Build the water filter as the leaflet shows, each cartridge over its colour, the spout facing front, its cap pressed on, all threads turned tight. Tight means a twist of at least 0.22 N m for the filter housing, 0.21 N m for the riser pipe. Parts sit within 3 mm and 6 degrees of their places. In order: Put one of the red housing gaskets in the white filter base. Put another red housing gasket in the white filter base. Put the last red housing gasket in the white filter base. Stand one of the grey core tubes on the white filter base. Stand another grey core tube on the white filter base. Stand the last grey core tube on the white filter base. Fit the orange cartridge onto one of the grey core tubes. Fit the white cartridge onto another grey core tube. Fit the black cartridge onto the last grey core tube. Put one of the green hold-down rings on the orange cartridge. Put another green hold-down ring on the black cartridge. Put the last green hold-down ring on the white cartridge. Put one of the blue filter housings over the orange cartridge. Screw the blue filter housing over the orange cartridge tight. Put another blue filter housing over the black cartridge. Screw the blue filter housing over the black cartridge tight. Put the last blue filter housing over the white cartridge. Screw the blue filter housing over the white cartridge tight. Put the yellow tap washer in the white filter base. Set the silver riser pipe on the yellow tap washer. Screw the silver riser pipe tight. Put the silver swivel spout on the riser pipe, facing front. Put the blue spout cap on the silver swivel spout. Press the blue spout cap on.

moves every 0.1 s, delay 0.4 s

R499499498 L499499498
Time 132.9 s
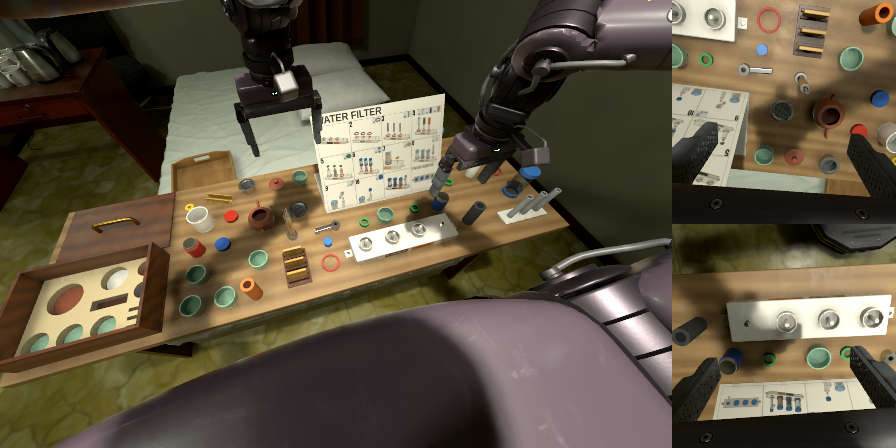C557 R567598339500600500405500468110e610509281 L477579347500600500405500468110e441505280

hold
R500499498
R501499498500500501500
R502500498500501502500
R502500498500501503500
R502500497500500503500
R502500496500500504500
R501501496500501505500 L499500498
R500502496500501506500
R499503495500500507500e510516495
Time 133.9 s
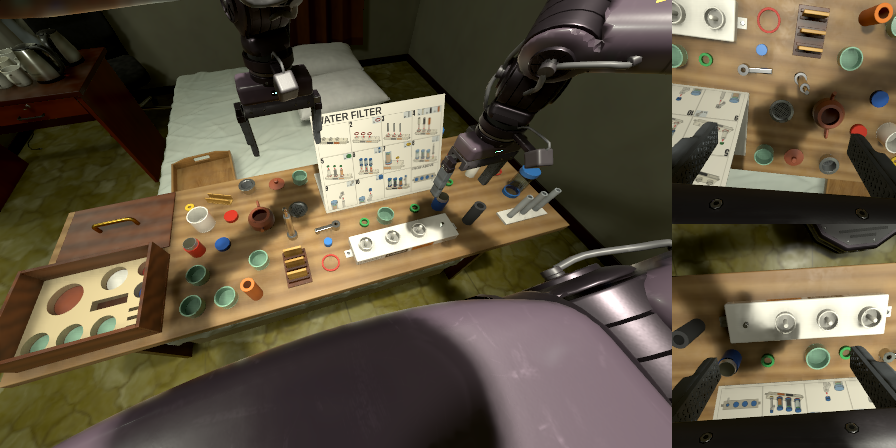C557 R568599339496600500405496469110e613511279 L477579347500600500405500468110e441505280

R497503495500499507500e511518496
R495504495500498508500e510519497
R493505495500498509500e509521498
R490506495500497509500e510523498
R487506495499496509500e509525502
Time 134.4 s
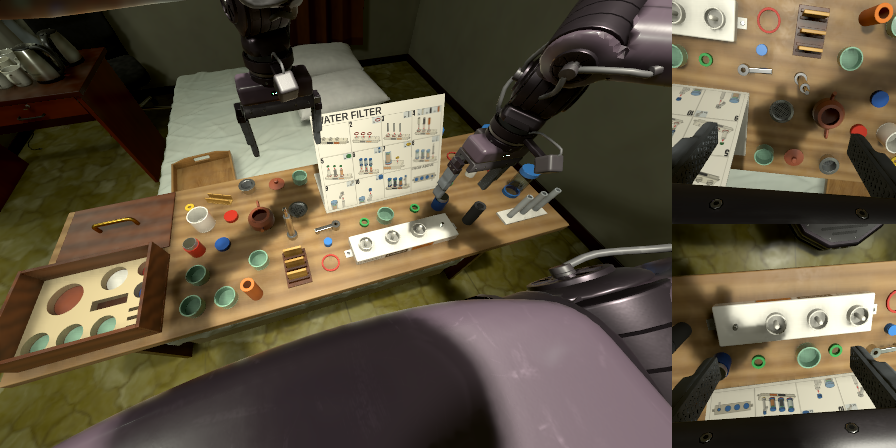C557 R568600337485599499406486469110e619519275 L477579347500600500405500468110e441505280

R484506495499495510500e508527504
R482506496500494510500e507527505
R480506496501493509500e505527507
R479506496501492509500e503527509
R478505497501491509500e501527512
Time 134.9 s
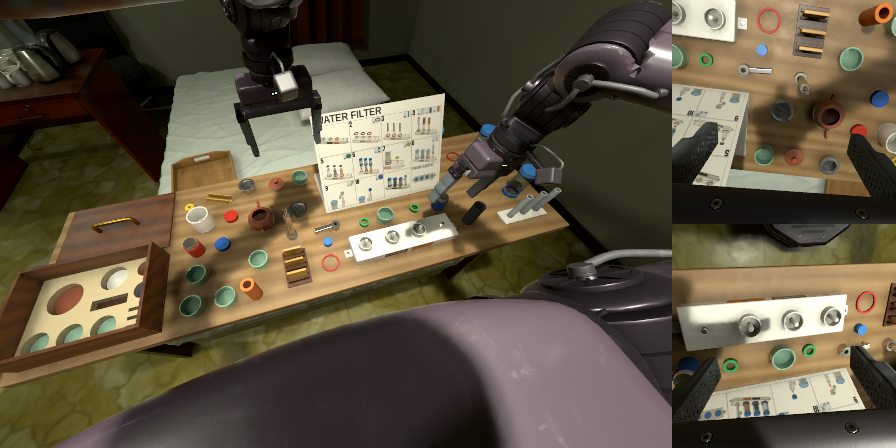C557 R563603336468595497412469464110e624531274 L477579348500600500405500468110e441505280

R477504498502490508500e499524514
R476504499502489507500e497521518
R476504498502488506500e495518519
R476503498503488506500
R476502498504487505500
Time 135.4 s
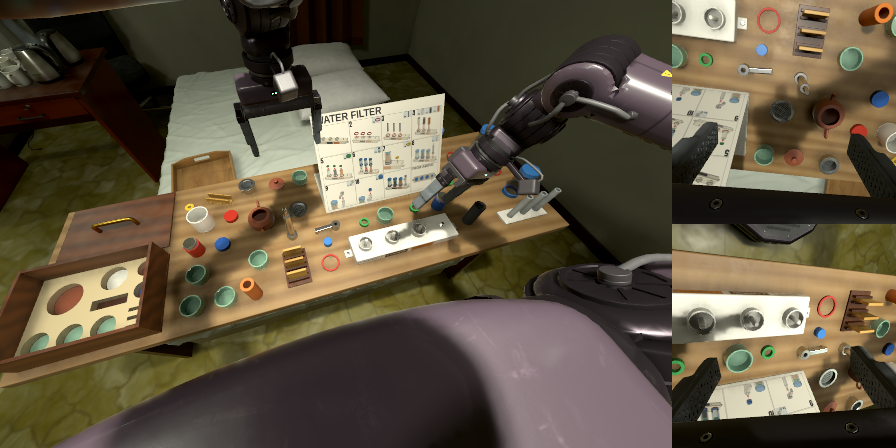C557 R552607334453588492425455451110e625545278 L477579348500600500405500468110e441505280

R476501499504486503500e491513523
R478501499504486502500e490508524
R479500499505486501500e489499522 Le502502502
R482500499505486500500e489495521
R484498500506485499500e487492522
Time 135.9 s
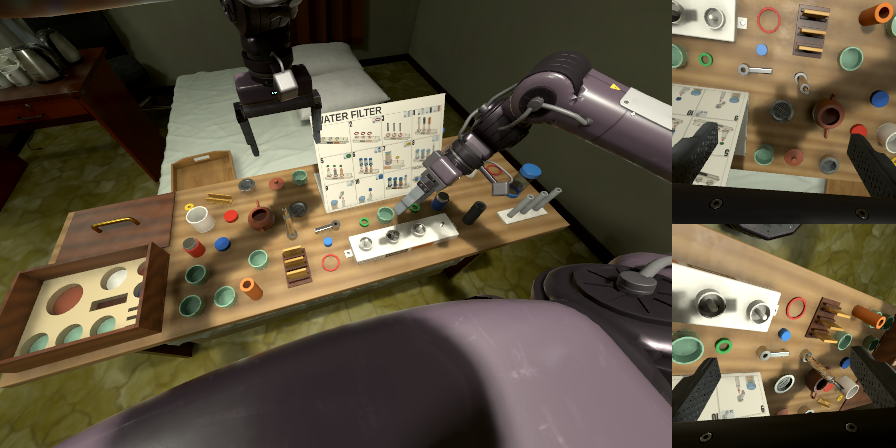C557 R539609334446583484444451433110e622553288 L477579347500600500405500468110e441505280

R487498500507486497500e487490521
R491499501507487496500e487488519
R494498503506487495500e486485518 Le504503501
R498498504506488494500e486483516
R502496506507489494500e488479511
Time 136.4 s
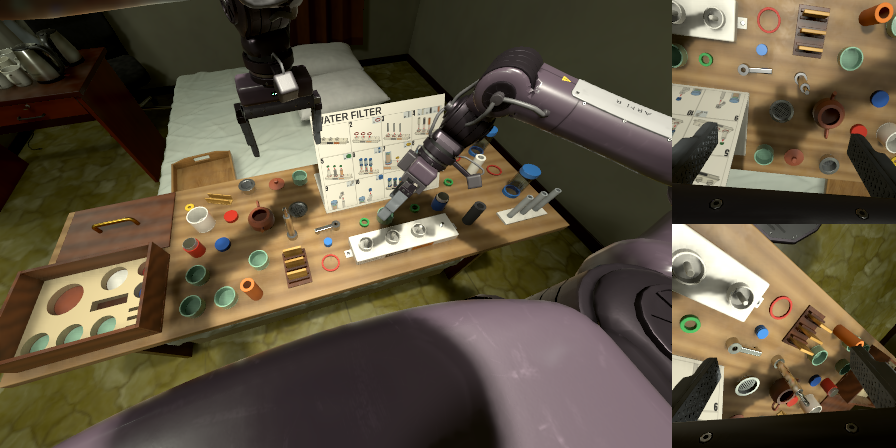C557 R529610334452585478465458416110e616550299 L477579347500600500405500468110e441505280

R505495507507490494500e488477509
R507495508507491493500e488478508
R509494509507492492500e488478507
R512493510506493492500e489477504
R514493510506494492500e491477501
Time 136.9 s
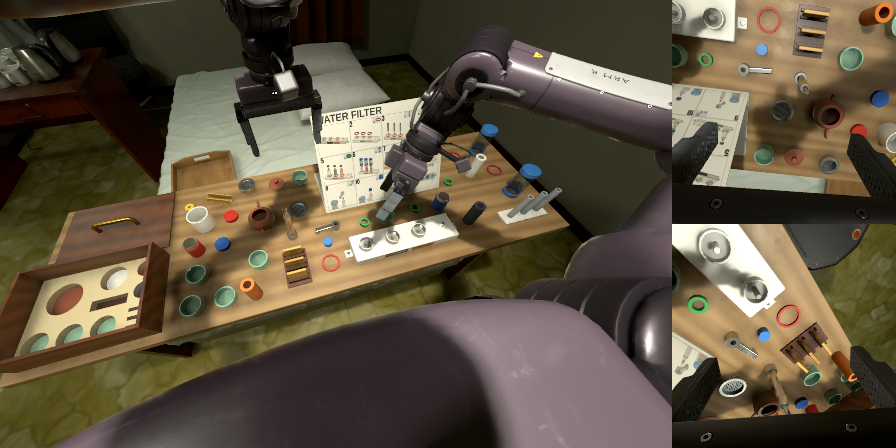C557 R528609337465591479482472406110e610540305 L478579347500600500405500468110e441505280

R515492510506495493500e492479499
R515490510506496493500e493480498
R516490509505497493500e492481498
R516490509505498493500e493482497
R515490508505498494500e494484496
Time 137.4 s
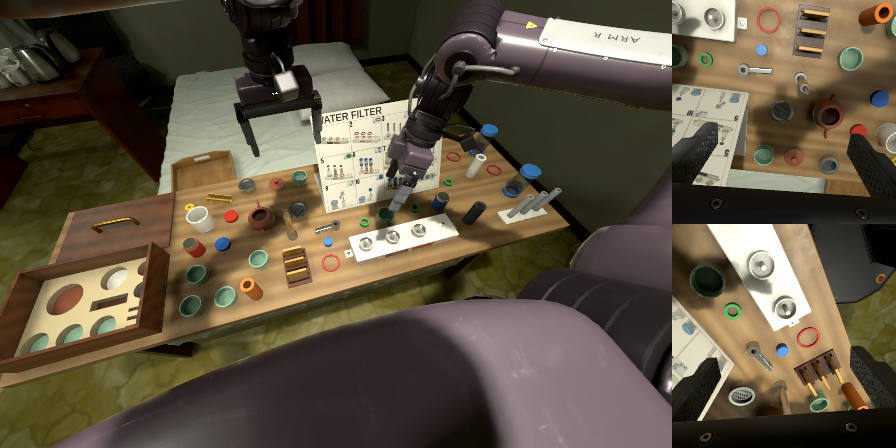C557 R535606343481597487493485401110e605528306 L478579347500600500405500468110e441505280

R514491507504498495500e494485496
R512492506503499495500e494488498
R510492504503500496500e495490498
R509493503502500497500e496491497
R507495502502499498500e496493498
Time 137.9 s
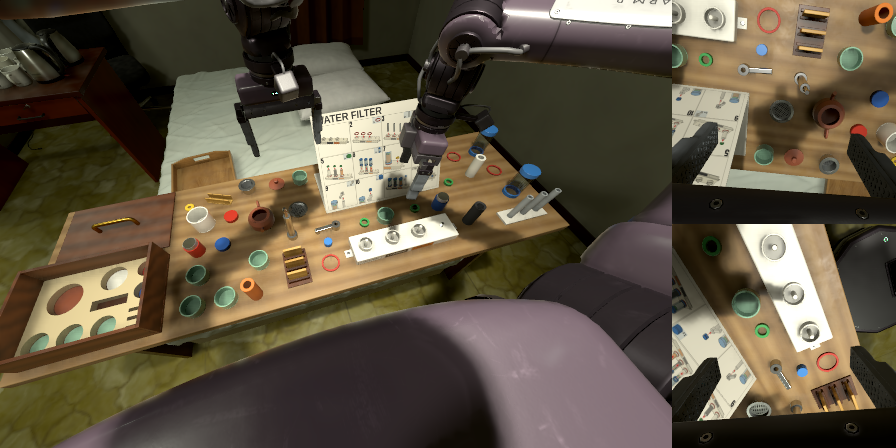C557 R544601349493600495497495400110e603519303 L478579347500600500405500468110e441505280

R504496501501500498500
R502497500501500499500
hold
hold
hold
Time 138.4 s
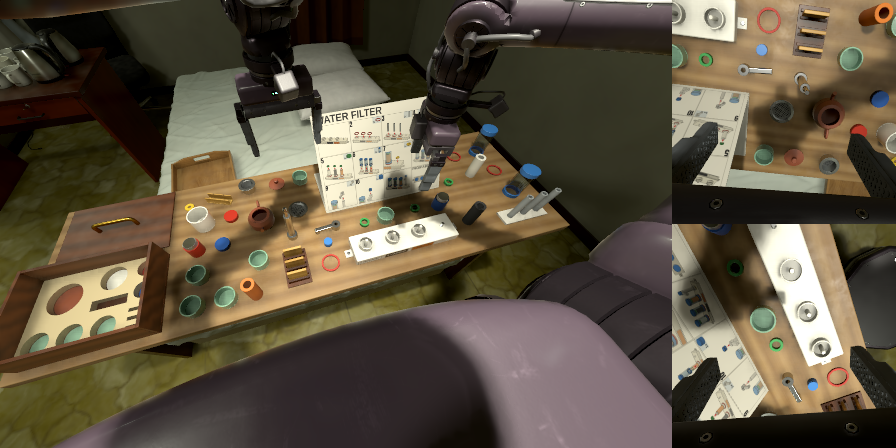C557 R549597352499600500498500400110e602515301 L478579347500600500405500468110e441505280

hold
R499499498
R498498497
hold
R499499497
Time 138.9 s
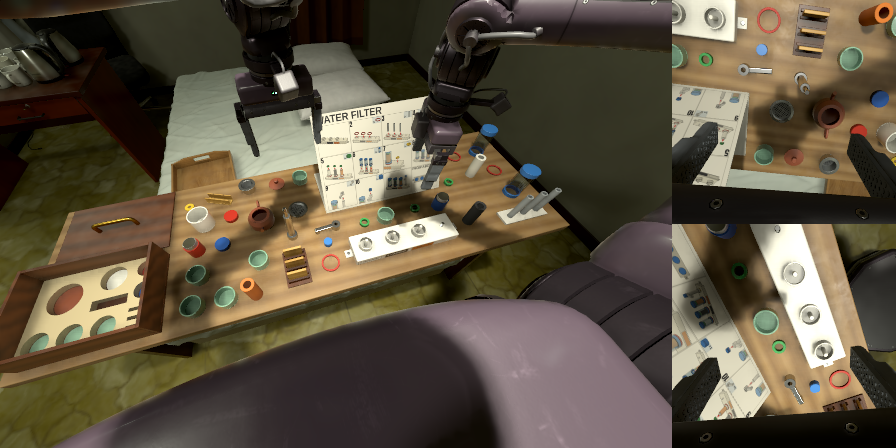C557 R549597352500600500498500400110e602515301 L478579347500600500405500468110e441505280

hold
hold
L490504496500505500500e493498498
L479510492500512500500e482497495
L466516489500519500500e471498493
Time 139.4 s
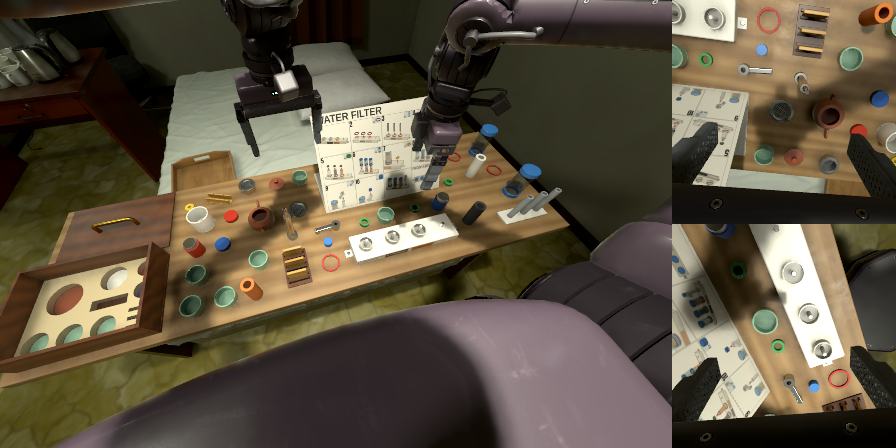C557 R549597352500600500498500400110e602515301 L478579347500600500405500468110e441505280

L457521487500524500500e465500491
L454523486500525499500e465501489
L454523485500526500500
L455522486500526500500
L455522486500526500500
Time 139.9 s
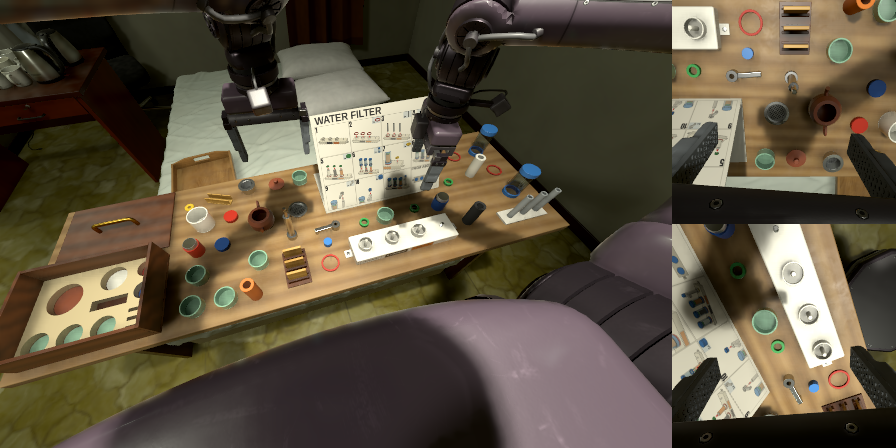C557 R549597352500600500498500400110e602515301 L467585344500600500401500489110e428504276

R500499499 L455523486500526500500e467514491
L454523486500526500500e464522493
L454523486500525500500e466522491
L454523486500526500500e471520489
L455523486500526500500e473520488
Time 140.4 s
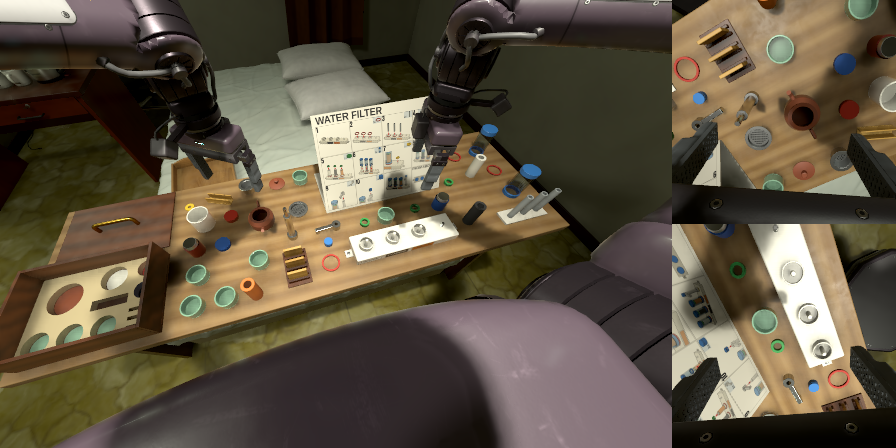C557 R549597352500600500498500400110e602515301 L442597337500600500408500538110e410507269

L455522486500526501500e475522488
L454523486500526501500e478520487
L456523487501525500500e481518487
L464518489501521500500e485516489
L473513491500516500500e489515493
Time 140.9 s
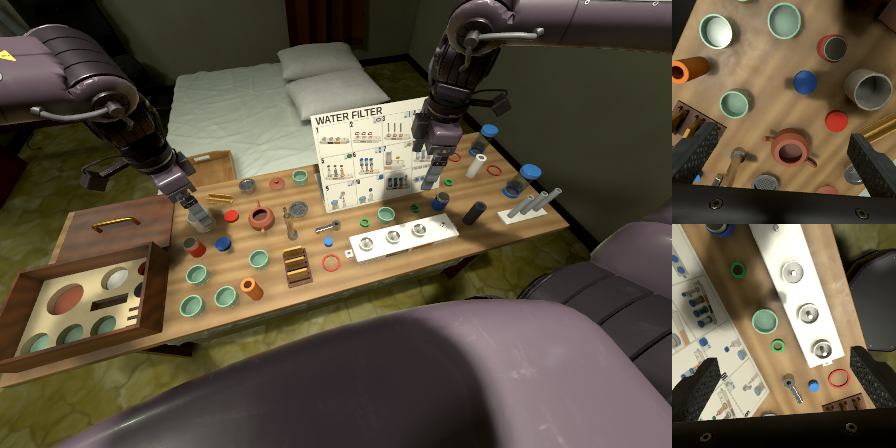C557 R549597352500600500498500400110e603515301 L417611330501600500437501577110e393518261

L486506495500509500500e495510499
L496501498
hold
L501499499500500501500
hold
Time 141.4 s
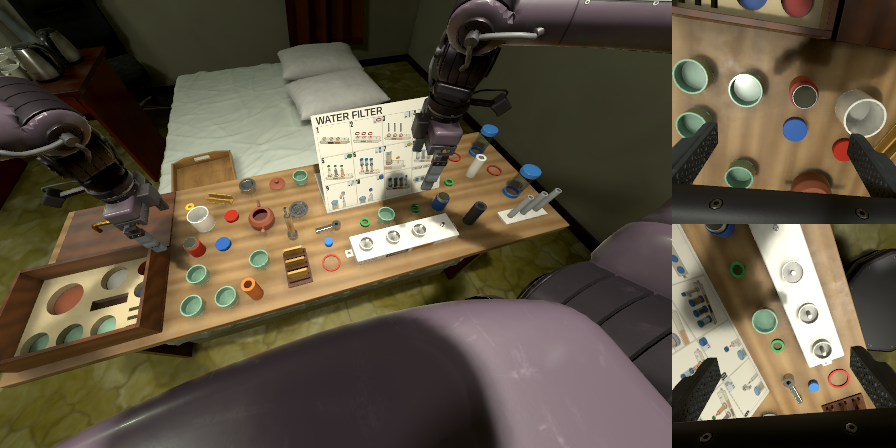C557 R549597352500600500498500400110e603515301 L398621325501600500470500595110e386526255

hold
B502494500
B506484499
B511472498
B515462496
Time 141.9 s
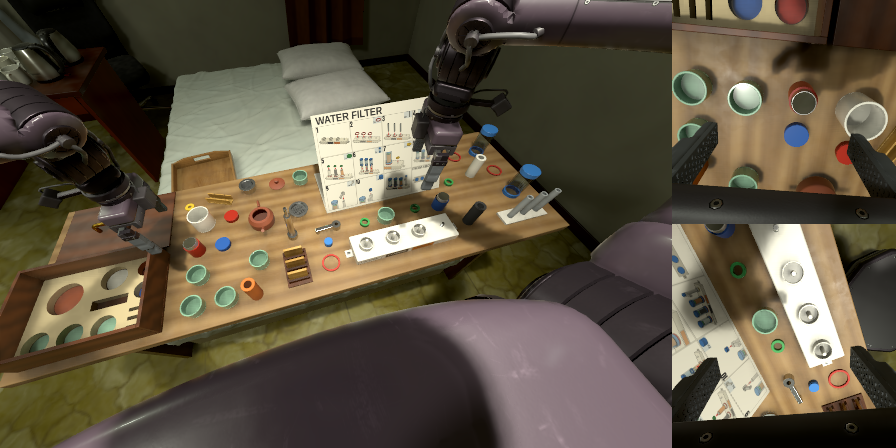C557 R549597352500600500498500400110e603515301 L398621325500600500472500596110e385526255

B518453495
B520447495
B522444496
B522443496
B522444496
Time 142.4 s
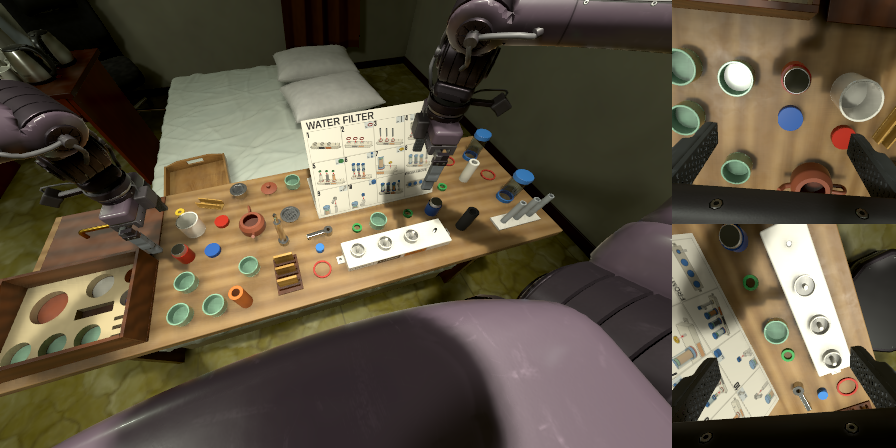C557 R550597353500600500498500400110e607515304 L398621325500600500472500596110e389526259

B520447495
B518452496
B515459497
B512469497
B508480498
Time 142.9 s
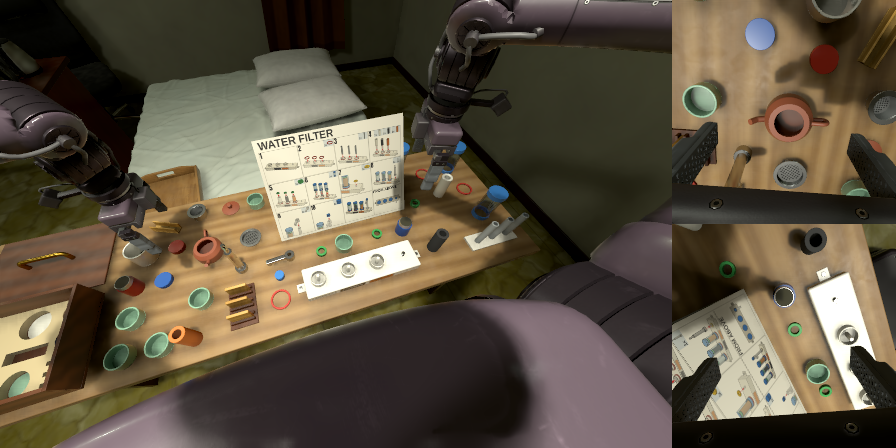C557 R549597352500600500498500400110e605515302 L397621325500600500471500596110e388526257

B504491499
hold
hold
hold
hold
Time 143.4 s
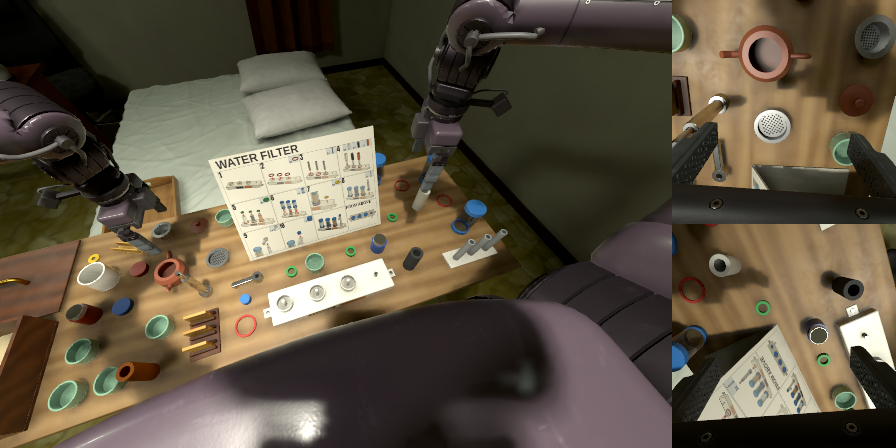C557 R549597351499600500498500400110e601515300 L397621324500600500471500596110e384526254

hold
hold
hold
hold
R502506506500498500500
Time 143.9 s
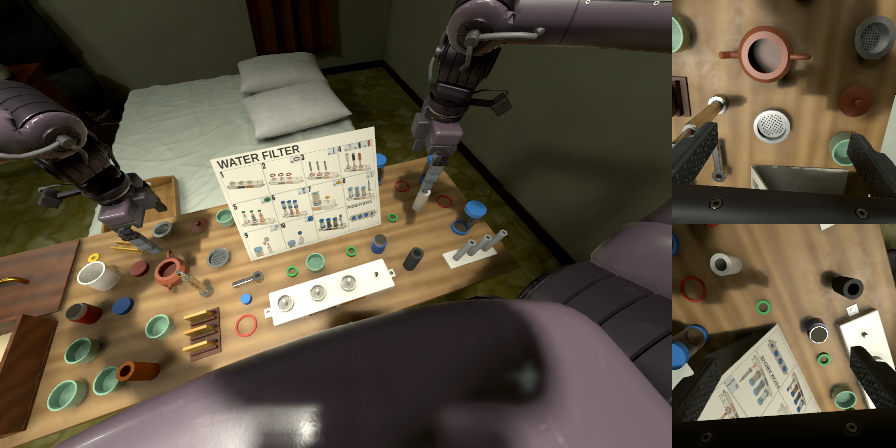C557 R549597352500600500498500400110e603515301 L398621325500600500471500596110e386526255

R504516515500495500462
R507526526500492500500
R509532533501490500500e488518524
R509535536501489500500e488525526
R510536536501489500500e486527526
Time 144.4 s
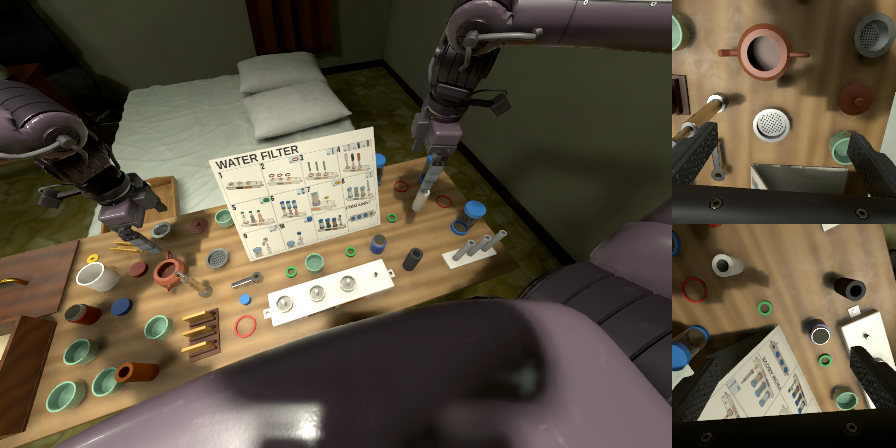C557 R550599354500600500500500400110e602516303 L398621325500600500471500596110e386526255

R509535536501489500500e483528526
R509535535501489500500e480527525
R509535536501489500500e476527524
R509535536501489500500e473529523
R508537534501489500500e470534522
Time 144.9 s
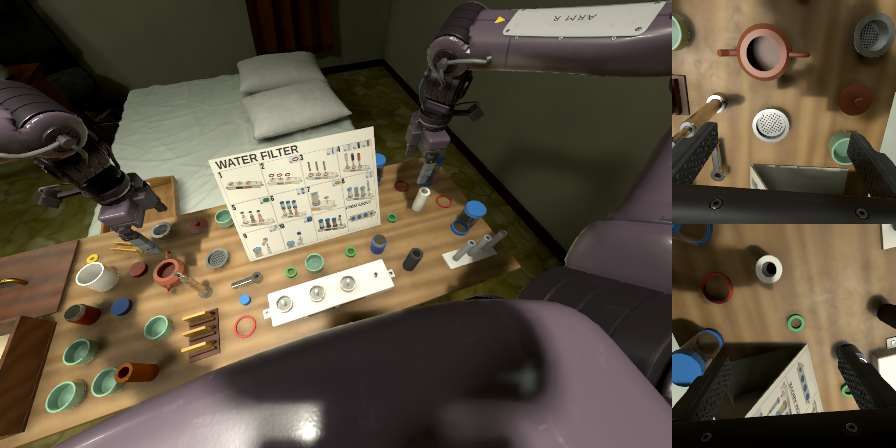C557 R554617373500600499519499402076e595528315 L398621325500600500471500596110e385526255

R507538530501490500500e469537519
R505534521501493500500e471535514
R503526513501496500500e476525510
R501514505501498500500
R500504500
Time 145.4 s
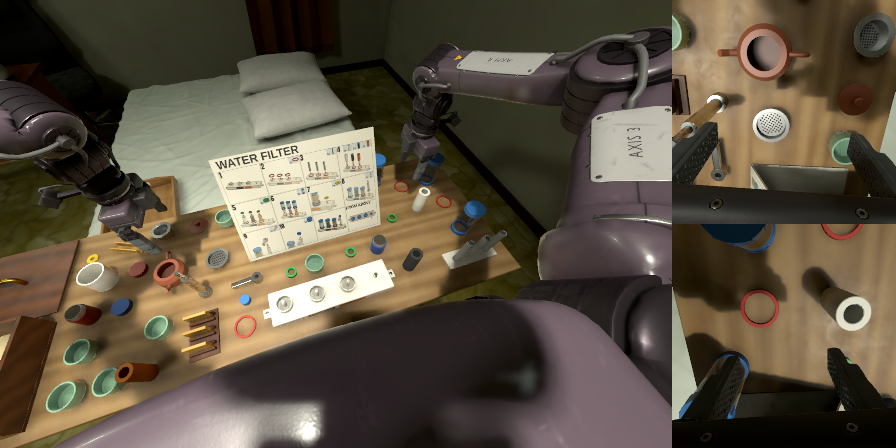C557 R559638392500600499539499408072e581544327 L398621324500600500471500596110e385526254

hold
hold
hold
hold
R501499498
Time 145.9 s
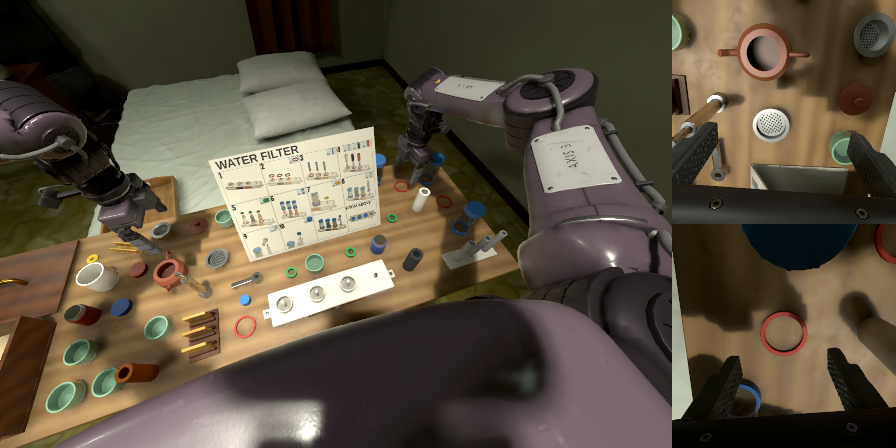C557 R560648398500600500545500410072e576551329 L398621324500600500471500596110e385526254

hold
R501498498
hold
hold
hold
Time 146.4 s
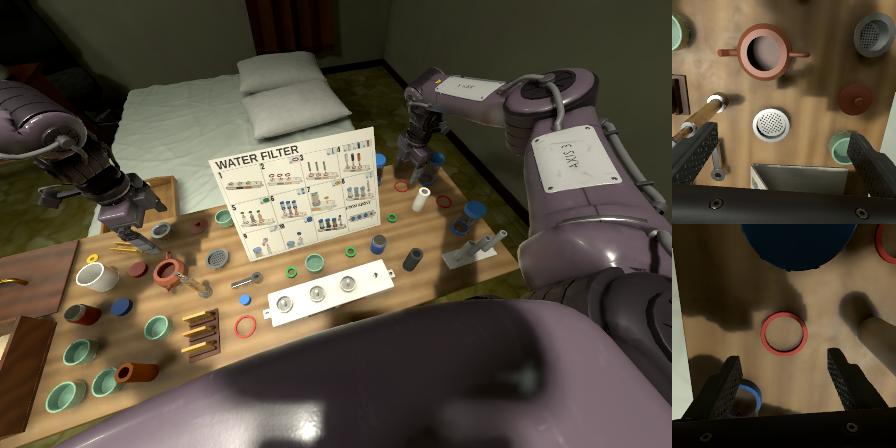C557 R561648398500600500544500410072e576551329 L398621324500600500471500596110e386526254

R501512499
R501524499
R500528499
R500526499
R500519498
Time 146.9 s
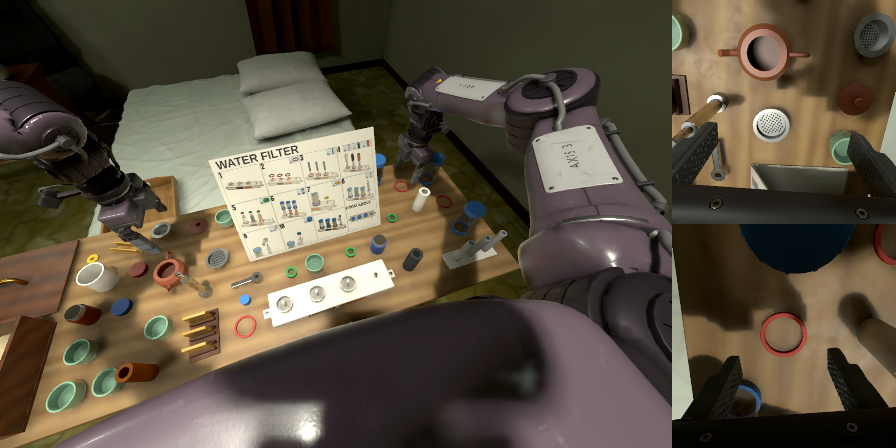C557 R561648398500600500544500410072e575552329 L398621324500600500471500596110e385526254

R500511497
R500507497
R500506498
R500503498
hold
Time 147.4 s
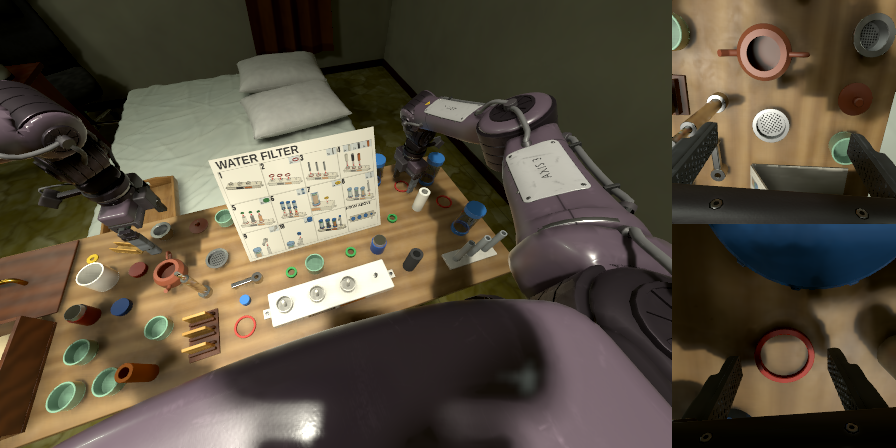C557 R561662398500600500544500410072e571560329 L398621324500600500471500596110e386526254

R500499498500500501478
hold
hold
hold
hold
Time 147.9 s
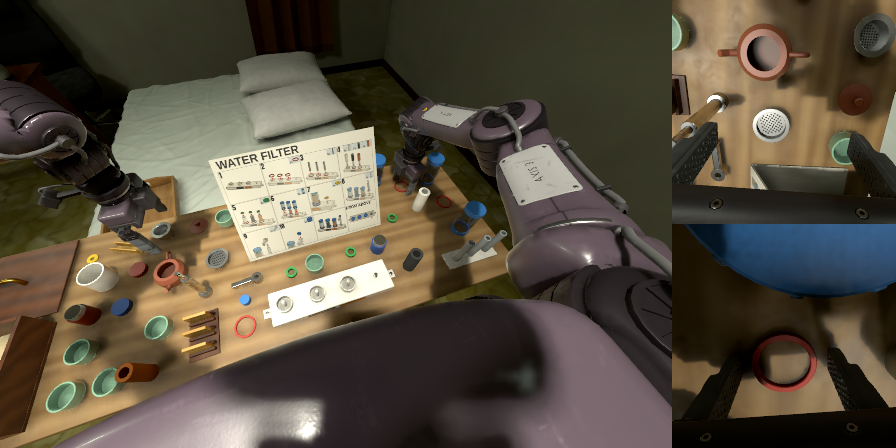C557 R561664398500600500544500410072e570561330 L398621324500600500471500596110e386526254

hold
R500499498500500500495
hold
hold
hold
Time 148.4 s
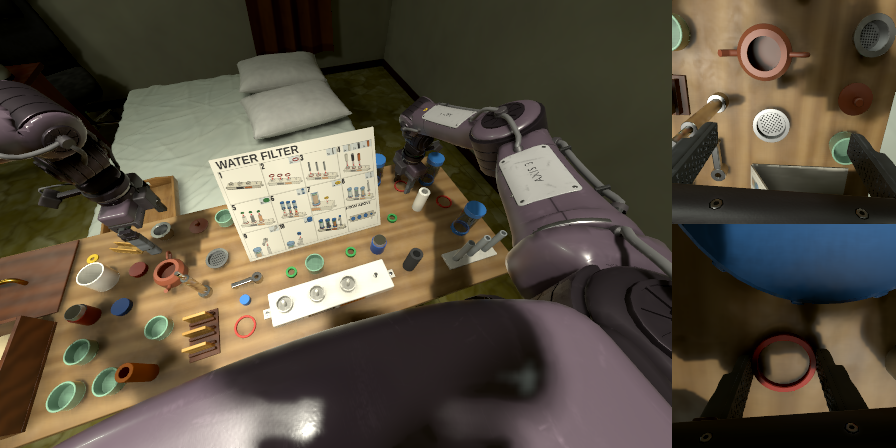C557 R561664398500600500544500410053e570562330 L398621324500600500471500596110e386526255

hold
R501499497
hold
hold
R500499497
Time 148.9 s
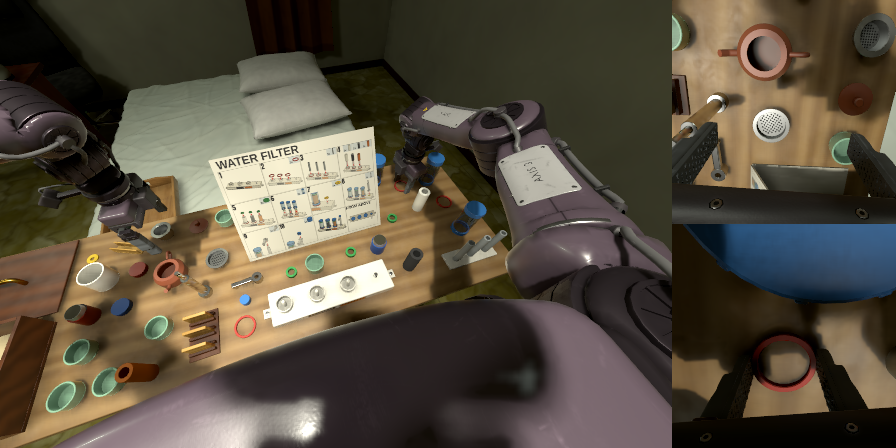C557 R561664398499600500544500410053e569562330 L398621324500600500471500596110e386526254

hold
hold
R500489497
R500477497
R500467498
